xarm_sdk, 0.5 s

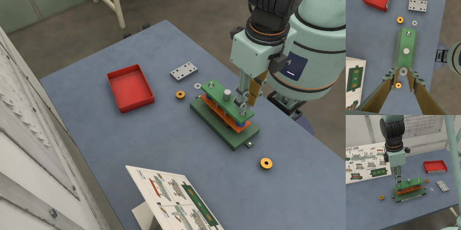R 501 97 184, 1 0 -100, -100 1 -1, 30. Base. Camera 929 376 790, -31 -50 -81, -81 59 -6
arm.set_servo_cartesian([501.3, 97.4, 184.3, -179.6, 0.0, -90.5])
arm.set_gripper_position(147)
base.move(0.0, 0.0, 0.0)

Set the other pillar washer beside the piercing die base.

arm.set_servo_cartesian([533.1, 143.1, 163.0, -180.0, 0.0, -90.4])
arm.set_gripper_position(109)
base.move(-0.1, -0.2, 0.0)
